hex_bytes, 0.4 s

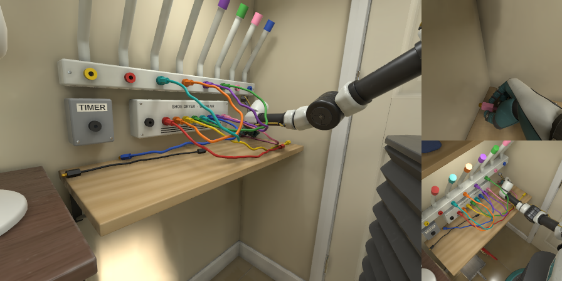R 172 184 1054, -51 75 42, 67 4 74, 8, tips 15 31 124, 15 64 125, 7 44 75, -10 41 66, -21 39 60. Base. Camera 979, 1 20 98, 100 -3 0

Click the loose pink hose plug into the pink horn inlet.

7FA7C27F9800800800FFF80D8A97D981B7647CD8018017C98007FF7DA8098007D7800800800
